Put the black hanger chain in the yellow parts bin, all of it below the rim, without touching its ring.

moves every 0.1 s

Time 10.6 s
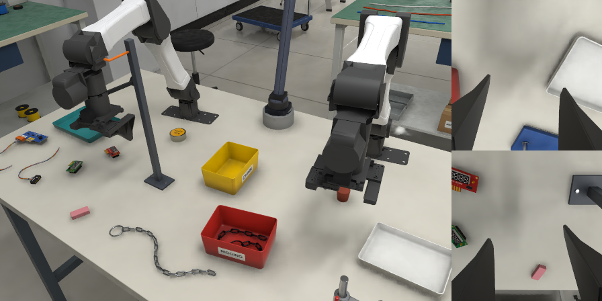C535 R420642472500600500589500455075 L553642405500600500589500455075

L500500500500500500496
L495501500500501501500
L486502500500502502489
L473504500499503504500
L458506500499505507491
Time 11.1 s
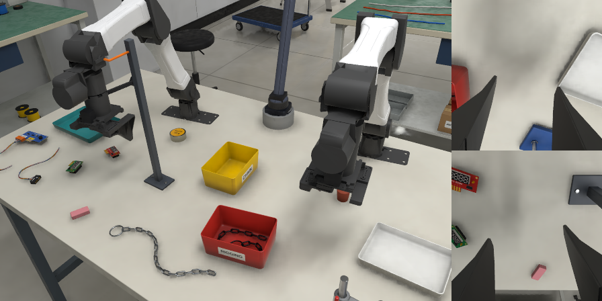C535 R420642472500600500589500455075 L546643405496600499588503452054

L448507500498506509500
L444507500498506509490
L443507501498507509500
L442507501499507509491
L442507501499507509500
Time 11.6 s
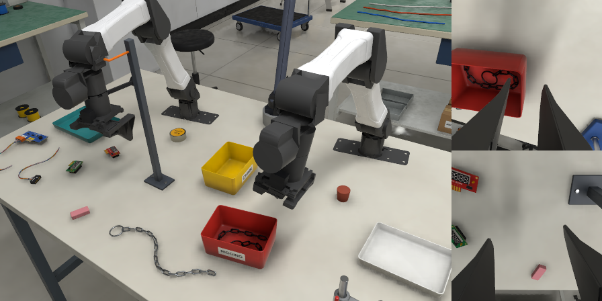C535 R420642472500600500589500455075 L520646405481598498581514443034

L441507500499507509491
L443507500499507509500
L444507500498506509496
L452506501499505508500
L464505501499504506500
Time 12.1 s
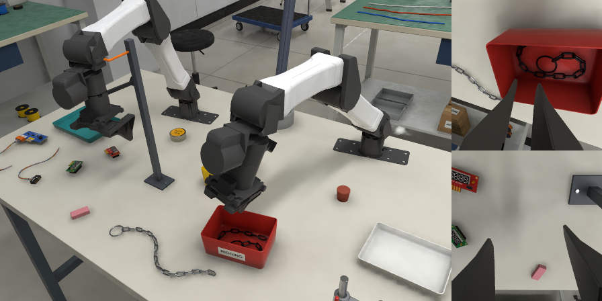C535 R420642472500600500589500455075 L495649404467594498572523434021

L478504502500503504500
L490502501
hold
hold
L499500500500500500500
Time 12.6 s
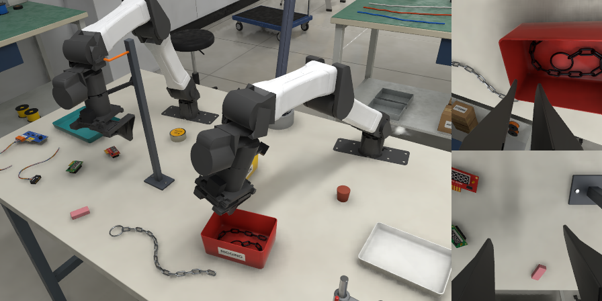C535 R420642472500600500589500455075 L491650404465594498570525433021

L498502500498500502500
L498504499495500504500
L497511500491500506500
L495518501489500508500
L496526503492500506500
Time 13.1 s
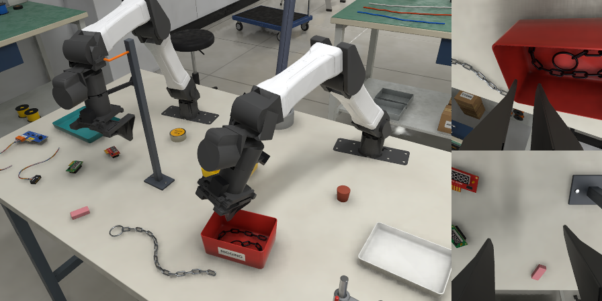C535 R420642472500600500589500455075 L489655404457589487568523430021

L497530503496500503500
L498531503
L498529503
L497524502499499500500
L498519502
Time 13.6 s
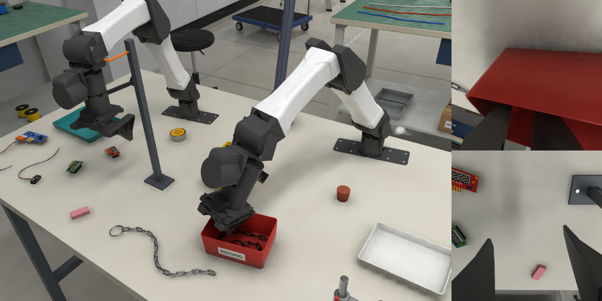C535 R420642472500600500589500455075 L488668406456588485568522430021

L499511501
L499505500500500500500
L500503501500500500479
hold
hold
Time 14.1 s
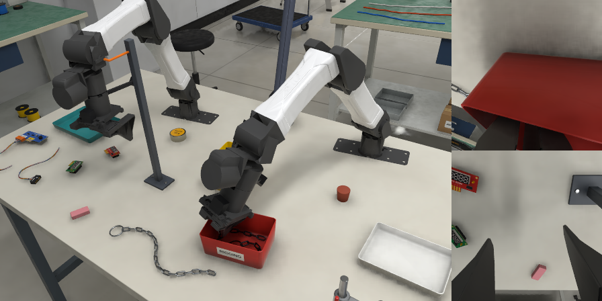C535 R420642472500600500589500455075 L487669406454588484567522429006

L503504501501500498500
hold
hold
L502498501
L503490501
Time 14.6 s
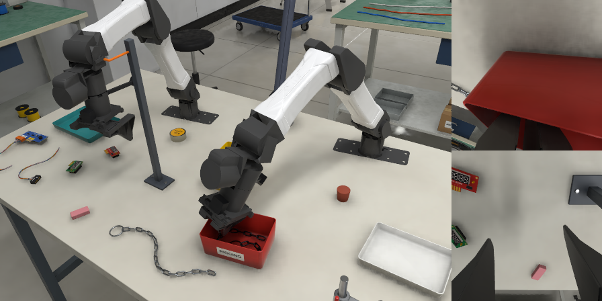C535 R420642472500600500589500455075 L487668405455588485567522430006

L504477500
L505463498
L508450495500499497500
L512444493500498494500
L516441491499497494500
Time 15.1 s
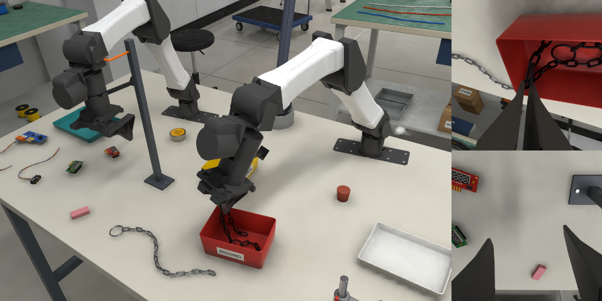C535 R420642472500600500589500455075 L490647403460590484570519431006

L519442491498497496500
L518441491494496501500
L515441491489496506500
L509441493486495509500
L504439495485495512500
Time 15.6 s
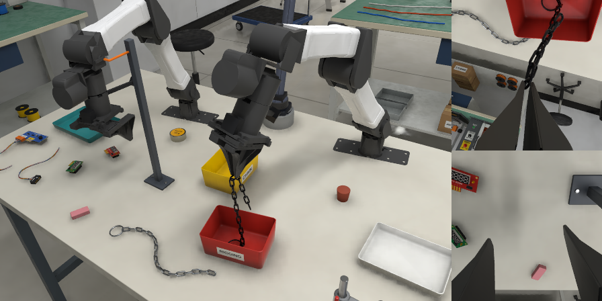C535 R420642472500600500589500455075 L497620400456584469573513433006

L502440495485494513500
L500442497485494514500
L499447498486495513500
L499453498488497512500
L499467499492498509500
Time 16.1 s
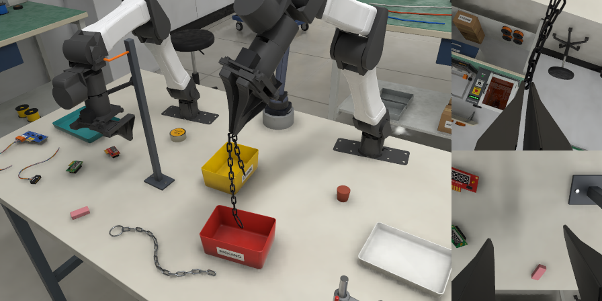C535 R420642472500600500589500455075 L497596398445566449576514436006

L498479500495499507500
L498488500497500504500
hold
hold
hold
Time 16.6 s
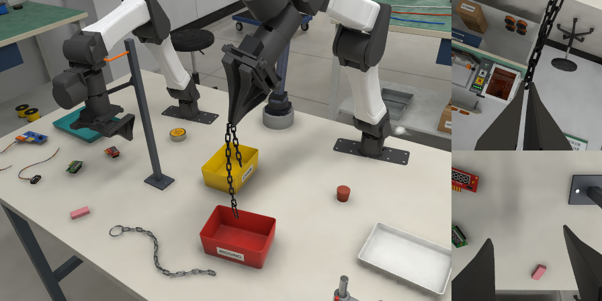C535 R420642472500600500589500455075 L497592398442562447575515436006

hold
L499497502
L498497505500500501500
L498497511501502500500
L497497517501504498500
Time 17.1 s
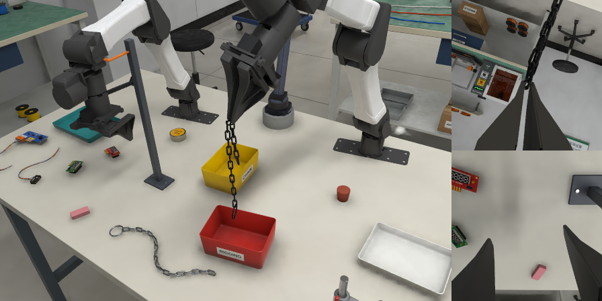C535 R420642472500600500589500455075 L497592401442563448574515435006

L497498525501506497500
L496498531501508497500
L495499538501509496500
L494499545501511495500
L494499552502513495500
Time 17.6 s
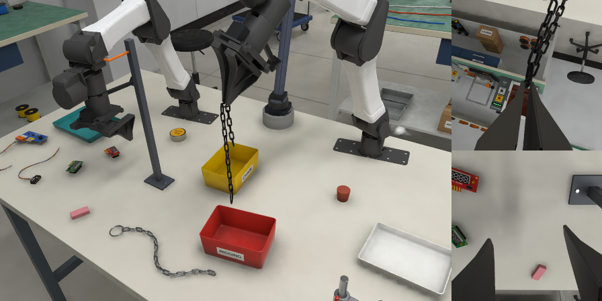C535 R420642472500600500589500455075 L494592419440568459565512425006

L494499555502514495500
L494498556502514496500
L494499554501514496500
L495499549501513497500
L496499543501511498500
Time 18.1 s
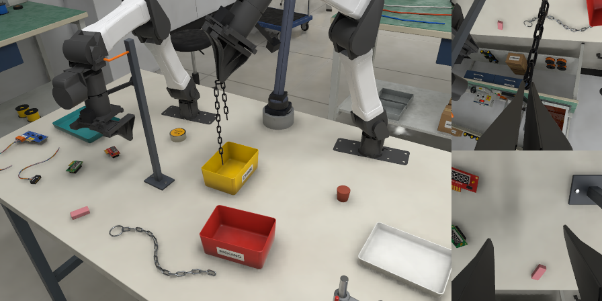C535 R420642472500600500589500455075 L492592444437574475548511413006

L496501535501509498500
L496505529501508497500
L497513522501506493500
L498523516502504490500
L499535509503502486500
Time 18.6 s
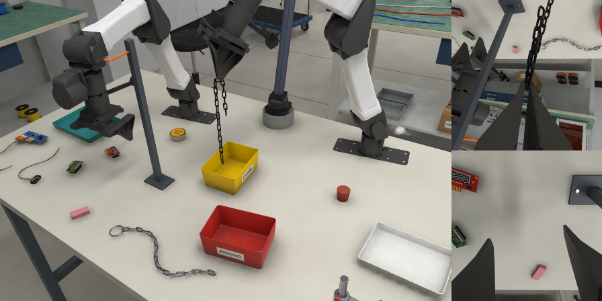C535 R420642472500600500589500455075 L490597455442580483539509409006

L499543504504501484500
L499548501504500482500
L501549502504500483500
L503550504504500483500
L504551507504500483500
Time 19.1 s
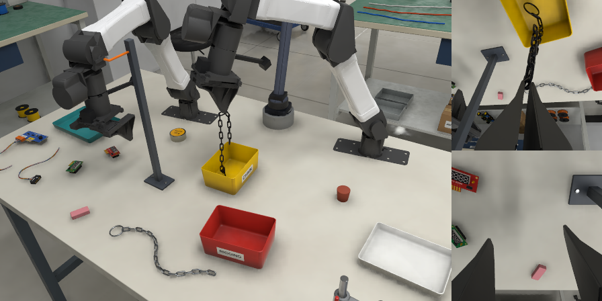C535 R420642472500600500589500455075 L491621457469595490540503409006

L505551510504499483500
L506551512504499484500
L507550512503500488500
L506548510
L505542507
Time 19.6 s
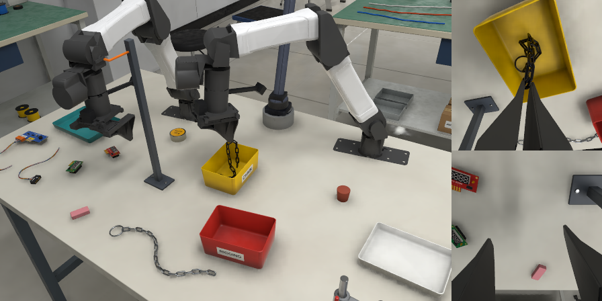C535 R420642472500600500589500455075 L494645462487599495541500409007

L503534504
L502523502
L501513501
L501506500
hold
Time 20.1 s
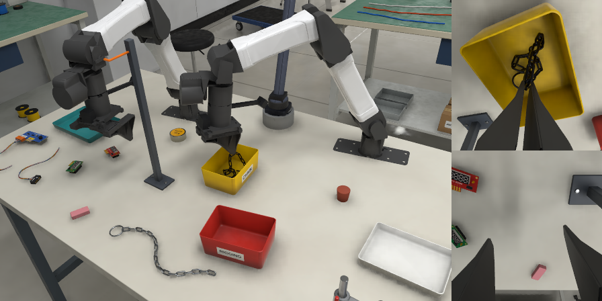C535 R420642472500600500589500455075 L494653462487599495541500409007

hold
hold
hold
L500506500
L501514501499500501500
